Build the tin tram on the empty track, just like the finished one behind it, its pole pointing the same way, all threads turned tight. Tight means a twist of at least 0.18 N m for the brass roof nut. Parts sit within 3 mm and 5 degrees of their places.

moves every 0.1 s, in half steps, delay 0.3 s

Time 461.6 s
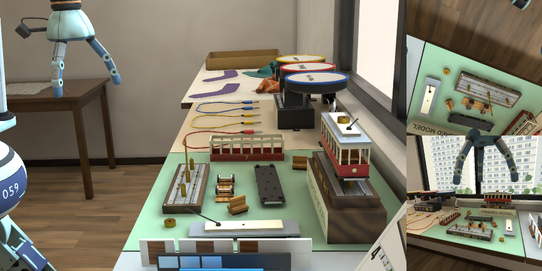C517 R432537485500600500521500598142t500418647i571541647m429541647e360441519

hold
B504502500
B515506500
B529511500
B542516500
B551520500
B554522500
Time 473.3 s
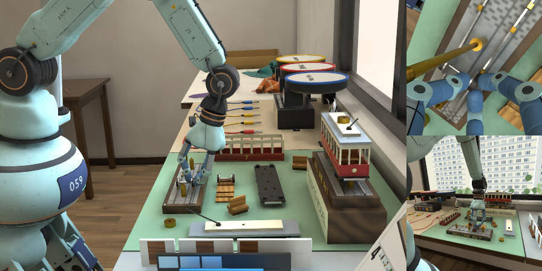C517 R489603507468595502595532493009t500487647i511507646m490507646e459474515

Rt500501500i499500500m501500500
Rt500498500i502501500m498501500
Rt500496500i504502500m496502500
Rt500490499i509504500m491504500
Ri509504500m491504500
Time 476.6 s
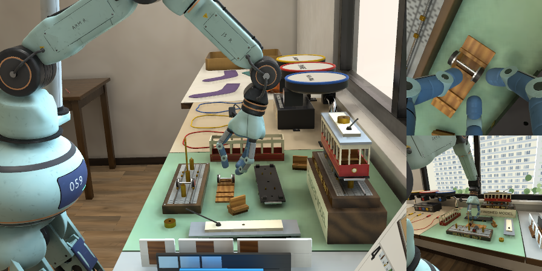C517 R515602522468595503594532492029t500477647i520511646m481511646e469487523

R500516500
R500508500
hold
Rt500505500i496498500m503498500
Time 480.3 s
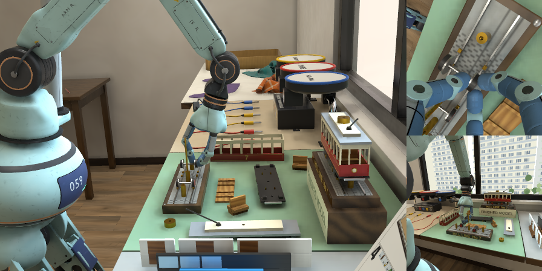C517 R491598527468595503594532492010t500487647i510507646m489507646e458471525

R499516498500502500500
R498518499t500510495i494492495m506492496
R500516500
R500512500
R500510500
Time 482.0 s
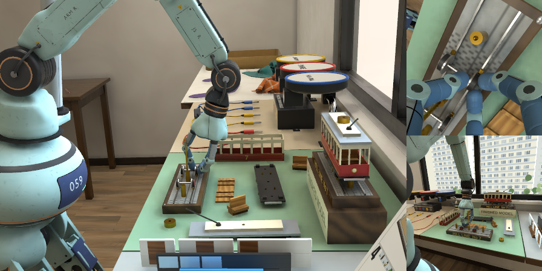C517 R491603527468595503594532491012t500485647i511507646m488507646e460474524

hold
R500494500t500501500
R500488500
R500482500
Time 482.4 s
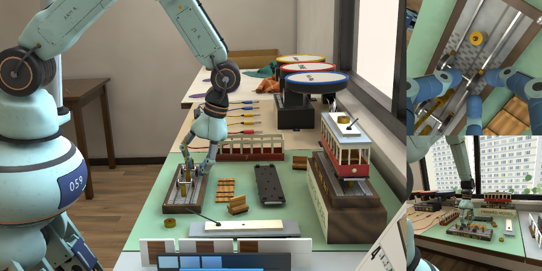C517 R491603527468595503594532491028t500477646i519511646m481511647e460474524

R500478500t500494500i506503500m494503500
R504476499t500482500i516509500m484509500
R509478498501500498500t500471500i525515500m474515500
R514488495t500473500i524514500m475514500
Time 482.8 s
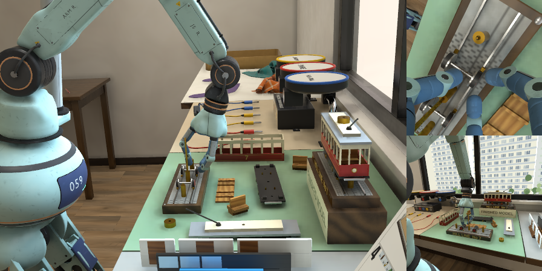C517 R491600527468595503594532491028t500477646i519511647m481511647e459473525

R521494493499500496500
R527498493497498495500m492505499
R533500492500498494500
R540502490500498492500
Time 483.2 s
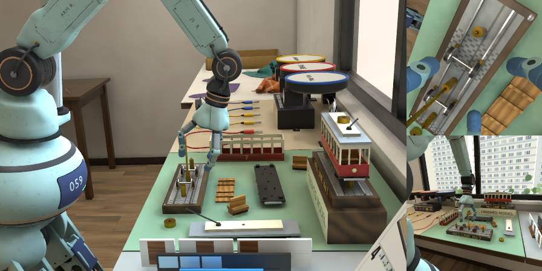C517 R493597527469595503595531491078t500451647i540523647m460523647e457471524

R545504487498498491500i501501500
R549504486499498489500
R554502486499498487500
R556502486499498487500
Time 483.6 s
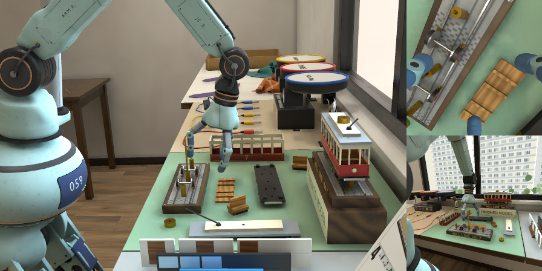C517 R500596525473596503596527492095t500444647i548527647m452528646e459473524

R556502486499498487500
R558504485499498487500
R558504485499498487500
R556504484497498489500
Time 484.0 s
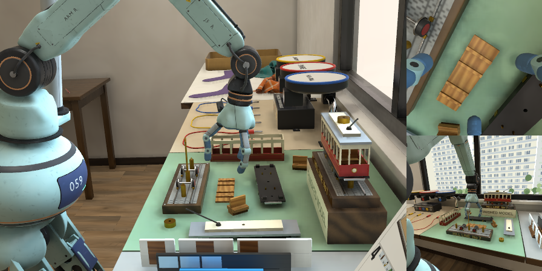C517 R513597522482598502598518493096t500444647i548528647m452528646e461476523

R554502486497498489500
R549502486499498489500
R544502489501498490500
R538502490501498490500
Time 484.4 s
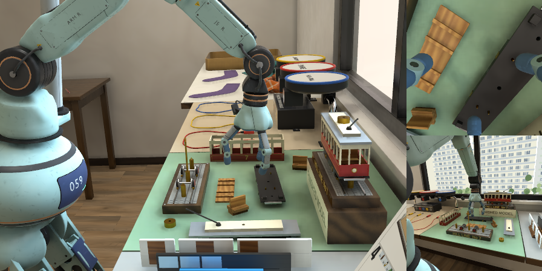C517 R526598518490600500599510495096t500444647i548528647m452528646e465481522

R531504492500498492500
R524508494500500494500
R518514496499500496500
R509520496
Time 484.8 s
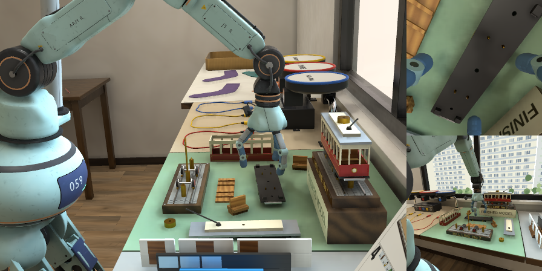C517 R535598516497600500600503496096t500444647i548528647m452528646e467485521

R504520499
R502514501
R500510500
R500506500
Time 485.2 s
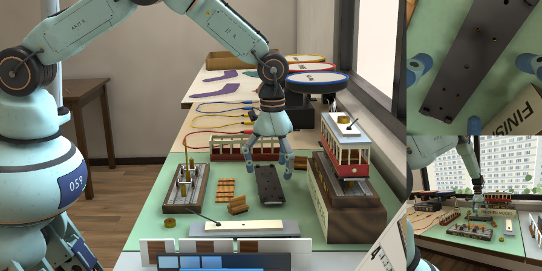C517 R539602515500600500600500497096t500444647i548528647m452528646e469488520

hold
hold
R498508501
R498518501
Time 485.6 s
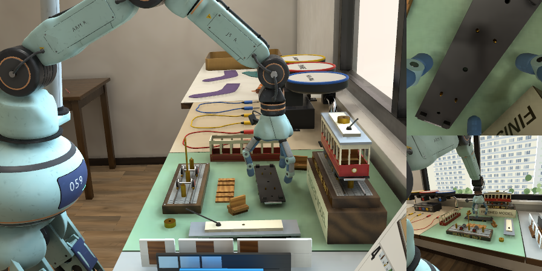C517 R539603515500600500600500497096t500444647i548528647m452528646e470489520

R498526501501500498500
R500526500t500504500i496498500m504498500
R500522500i496497500m505497500
R500516500t500504500i497498500m503498500
Ri497498500m504498500
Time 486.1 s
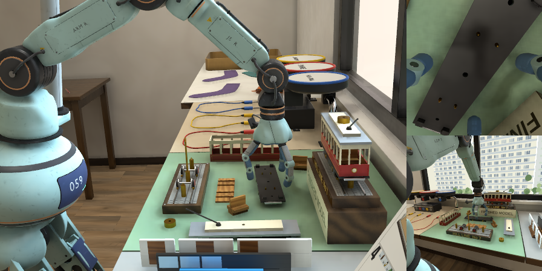C517 R538606516500600500600500497096t500444647i548528647m452528646e471491520

Rt500499500i499500500m501500500
Rt500505500i495497500m505497500
Rt500501500i499499500m501499500
Rt500505500i494497500m506496500
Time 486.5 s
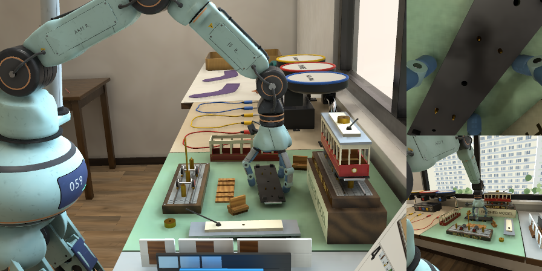C517 R538610516501600500600499496087t500448647i545526647m456526646e472493520

Rt500508499i489494498m511493498
R500498500t500510499i487493498m513492498
R500488500t500510499
R500476500t500514498i493493499m507493499
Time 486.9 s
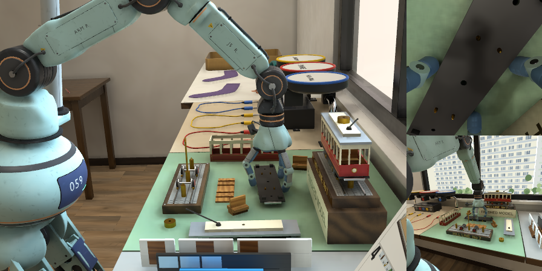C517 R538610516501600500600499497081t500451647i542524647m459524646e472493520

R500462500i496492499
R500450500t500512498i497491499m504492499
R498430499
R492416500i497491499m503491499
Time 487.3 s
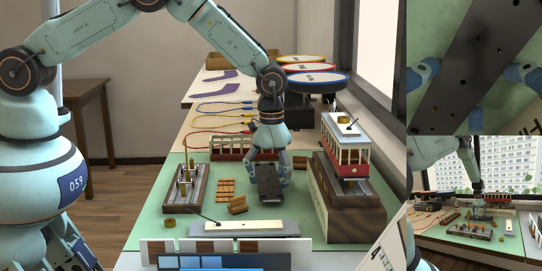C517 R538608516501600500600499496068t500452647i533522646m467521646e471491520

R470412502
R445420504499502502500
R422436504i498491499m502491499
R408450504499502502500
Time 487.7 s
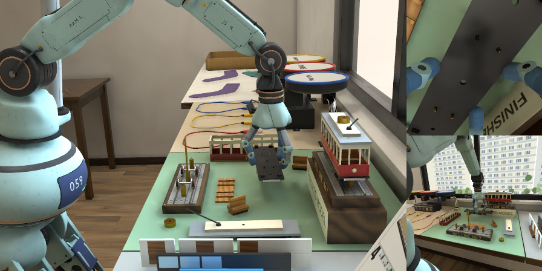C517 R538594516501600500600499497068t500452646i533521646m468521646e466482520

R401456504501504502500
R401456504i499491499m501491499
R401456504499504502500
R403458505
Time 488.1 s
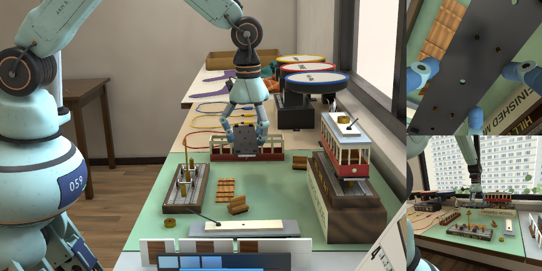C517 R522579516501600500600499495068t500452646i534521646m467521646e452466521

R410464505499502502500
R422474504501502502500
R443496503501502502500
R464520503
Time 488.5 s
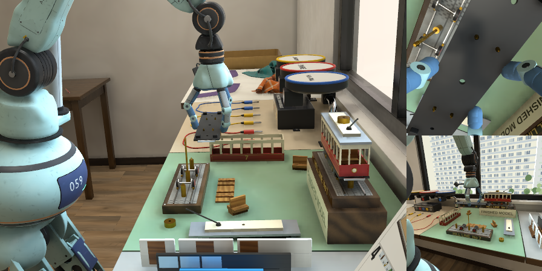C517 R501570517501600500600499493069t500451646i534520646m467520646e434453522

R484532500
R494530498
R500518500
hold
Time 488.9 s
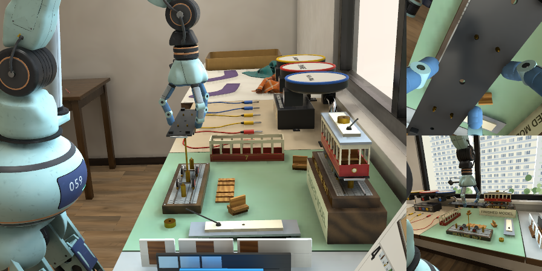C517 R488569517501600500600500492069t500451646i534520646m467520646e425448523

hold
hold
R500510500499500498500
R502522501
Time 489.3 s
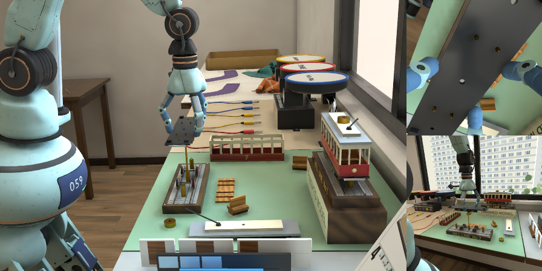C517 R487573517500600500600500492069t500451646i534520646m467520646e427449523

R502528501
R500532500
R500544500
R500554500
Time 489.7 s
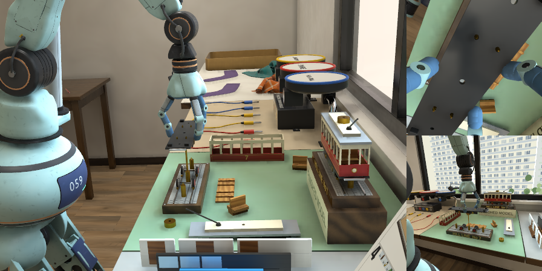C517 R488577517501600500600499492069t500451646i534520646m467520646e429450523

R500562500
R498564501
R498554501
R500540500
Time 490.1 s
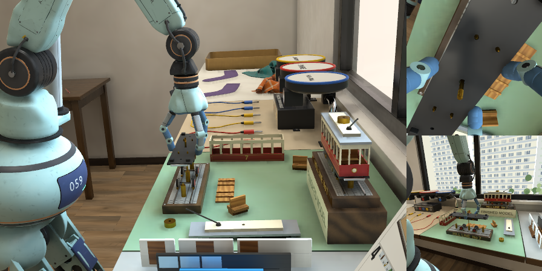C517 R488587517501600500600499492069t500451646i534520646m467520646e436454522

R500526500
R500518500
R500514500
R500512500
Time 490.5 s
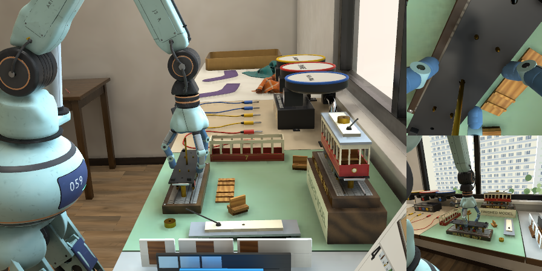C517 R488598517501600500600499491069t500451646i534520646m467520646e444459521

hold
hold
hold
Rt500510499i498495499m502495499
